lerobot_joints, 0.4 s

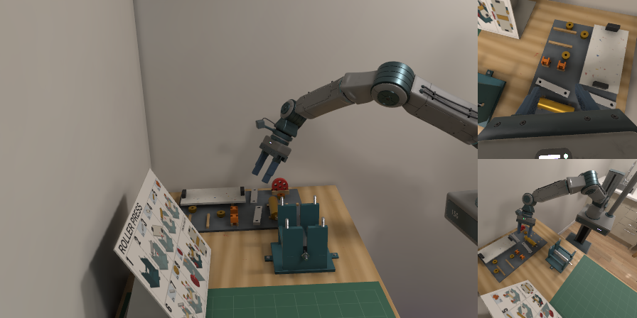R joints 10 56 -42 75 76 58 90, 699 -310 141, 52 15 -84, 25 -97 -1, 65. Torso joints 521. Base. Camera 941 1141 753, -11 -93 -35, -99 13 -4
{"j1.pos": 10.1, "j2.pos": 56.3, "j3.pos": -42.1, "j4.pos": 74.6, "j5.pos": 76.0, "j6.pos": 58.4, "j7.pos": 90.3, "grip.pos": 59, "t1.pos": 520.7, "forward.pos": 0.0, "left.pos": 0.0, "turn_left.pos": 0.0}

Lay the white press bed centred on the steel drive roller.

{"j1.pos": 17.2, "j2.pos": 63.3, "j3.pos": -40.3, "j4.pos": 68.8, "j5.pos": 89.5, "j6.pos": 47.9, "j7.pos": 94.2, "grip.pos": 59, "t1.pos": 520.8, "forward.pos": 0.0, "left.pos": 0.0, "turn_left.pos": 0.0}
